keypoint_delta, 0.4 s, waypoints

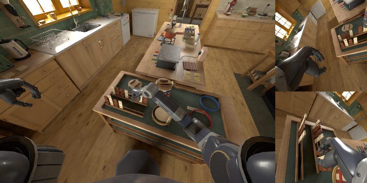R -9 594 397, -2 100 -1, -57 0 82, 23, tips 15 28 124, 24 65 125, 7 66 125, -10 40 66, -21 39 59. L -433 317 206, 0 100 0, 0 0 -100, 23, tips 15 -28 124, 24 -66 125, 6 -65 125, -10 -40 66, -21 -39 59. Base. Head 0 52. Camera 771, 0 78 62, 100 0 0

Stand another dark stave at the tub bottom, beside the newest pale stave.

R388502512481499500525499506t500500500i500501500m500500500l500500500 L500500500500500504500500495t500500500i499500500m500500500r500500500l500500501 B500500500
